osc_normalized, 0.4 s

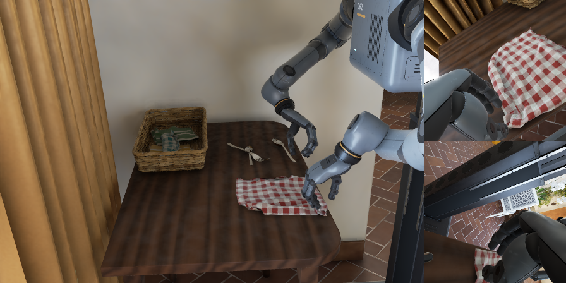R 249 -149 71, 18 45 -88, -85 52 9, 26, tips 17 25 123, 25 68 125, 6 68 125, -14 68 121. L 244 103 60, -14 -14 -98, -99 4 14, 26, tips 17 -26 124, 25 -68 125, 6 -68 125, -14 -68 121. Base. Camera 538 1063 648, -1 -92 -40, -100 3 -4

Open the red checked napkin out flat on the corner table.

[0.090, -0.119, 0.094, -0.115, 0.107, -0.334, 0.45, 0.000, 0.000, 0.000, 0.000, 0.000, 0.000, 0.000, 0.000, 0.000, 0.000, 0.000, 0.000, 0.096, 0.113, 0.064, -0.011, -0.087, -0.225, 0.47, 0.000, 0.000, 0.000, 0.000, 0.000, 0.000, 0.000, 0.000, 0.000, 0.000, 0.000, 0.000, 0.000, 0.000, 0.000]
